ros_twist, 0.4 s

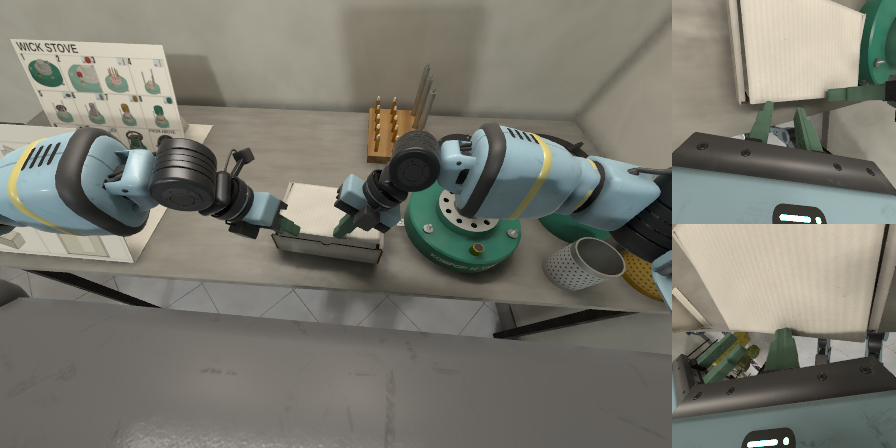R 431 19 112, -12 51 -85, -14 -86 -49, 0. L 420 126 126, 19 -44 -88, -28 -88 38, 30. Base. Head 5 58. Camera 183 6 535, 53 4 -85, 8 -100 0

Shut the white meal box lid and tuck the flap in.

right_twist: {linear: {x: -0.012, y: 0.000, z: -0.059}, angular: {x: -0.02, y: -0.35, z: 0.02}}
right_gripper: {position: 0.000}
left_twist: {linear: {x: 0.039, y: 0.158, z: 0.101}, angular: {x: 0.41, y: -0.33, z: -0.45}}
left_gripper: {position: 0.030}
cmd_vel: {linear: {x: 0.000, y: 0.000}, angular: {z: 0.000}}
head: {pan: 0.00, tilt: 0.00}
